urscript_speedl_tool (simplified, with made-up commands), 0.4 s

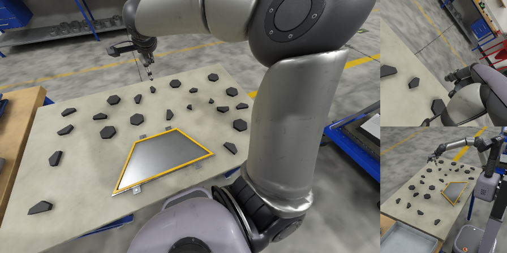R -155 288 430, 0 100 0, -36 0 93, 60, tips 13 -11 103, 13 87 104, 5 37 66, -9 34 60. Base. Head -21 58. Camera 471, 0 85 53, 100 0 0

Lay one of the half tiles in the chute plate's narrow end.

speedl(in_tool([-0.042, -0.004, 0.002, 0.04, 0.02, 0.17]), a=5)
rq_move(65)
set_thumb([0.000, 0.000, 0.000])
set_index([0.000, 0.000, 0.000])
set_middle([0.000, -0.002, -0.007])
set_ring([-0.001, 0.003, -0.008])
set_base([0.000, 0.000, 0.000])
set_head([0.00, 0.00])
